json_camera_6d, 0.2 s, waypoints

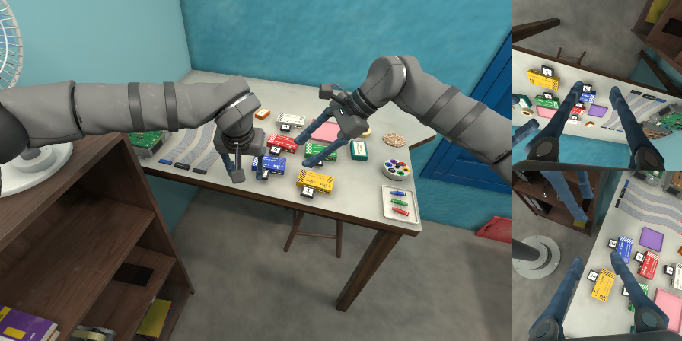R 129 -51 676, -57 53 63, -19 -83 52, 58. L -26 0 671, 6 45 89, -99 -10 11, 56. Camera 1429, 0 -71 -71
{"right": {"position": [0.129, -0.051, 0.676], "rotation": [-0.801, -0.175, -0.573, -0.193, -0.831, 0.522], "gripper": 0.058}, "left": {"position": [-0.026, 0.000, 0.671], "rotation": [-0.144, 0.885, -0.442, -0.988, -0.104, 0.115], "gripper": 0.056}}

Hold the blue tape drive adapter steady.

{"right": {"position": [0.112, -0.060, 0.726], "rotation": [-0.786, -0.353, -0.508, 0.012, -0.830, 0.557], "gripper": 0.058}, "left": {"position": [-0.011, -0.005, 0.711], "rotation": [-0.157, 0.910, -0.385, -0.985, -0.116, 0.126], "gripper": 0.056}}
